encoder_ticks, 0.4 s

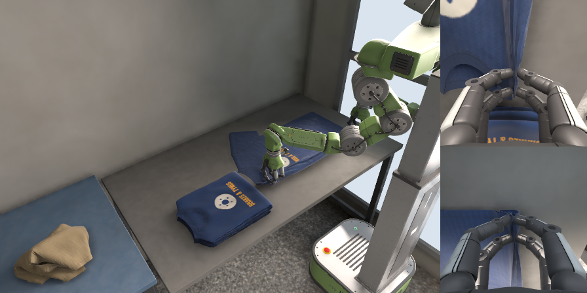R joints 0 -56 67 87 139 121 -41, 318 -196 48, 1 0 -100, -100 0 -1, 0, tips 18 -10 144, 18 7 143, -18 9 144, -18 -8 143. L joints 42 -41 75 63 41 -120 -1, 320 412 49, 0 0 -100, -100 0 0, 2, tips 19 11 144, 18 -8 143, -18 -8 143, -18 9 143. Torso joints 759. Base. Camera -497 1207 1106, 67 -43 -60, -58 -81 -6
2046,1413,2809,3038,3627,3423,1579,0,18,-10,144,18,7,143,-18,9,144,-18,-8,143,2523,1579,2907,2762,2509,688,2038,2,19,11,144,18,-8,143,-18,-8,143,-18,9,143,759,0,0,2048

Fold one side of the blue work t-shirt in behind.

2067,1423,2815,3025,3624,3427,1556,0,18,12,132,18,-22,125,-18,-22,124,-18,22,125,2505,1576,2910,2761,2509,690,2055,0,19,-11,133,18,22,125,-18,22,124,-18,-22,124,759,-4,6,2048
